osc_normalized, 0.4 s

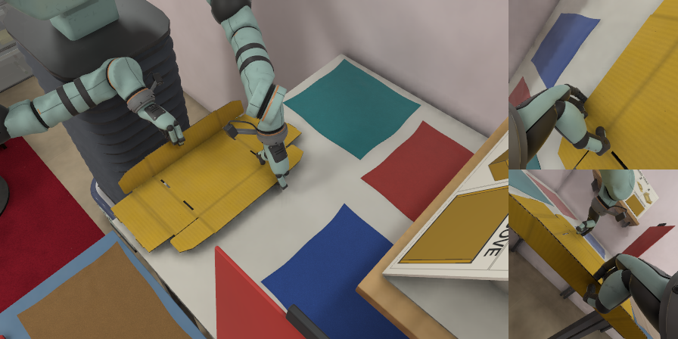R 350 -38 32, 35 0 -94, 94 0 35, 0, tips 15 33 90, 16 46 90, 5 38 52. L 557 63 19, -34 6 -94, -93 14 35, 27, tips 13 -12 90, 13 -67 92, 5 -37 62. Base. Camera 915 -334 780, -42 41 -81, 71 71 -1

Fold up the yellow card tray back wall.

[0.002, -0.003, 0.002, 0.000, 0.008, -0.007, 1.00, -0.002, -0.026, 0.014, -0.005, 0.028, 0.014, 0.000, 0.000, 0.000, 0.001, 0.000, -0.024, 0.000, 0.000, 0.000, 0.35, 0.000, 0.000, 0.000, 0.007, 0.001, -0.004, 0.000, 0.000, 0.000, 0.000, 0.000, 0.000]
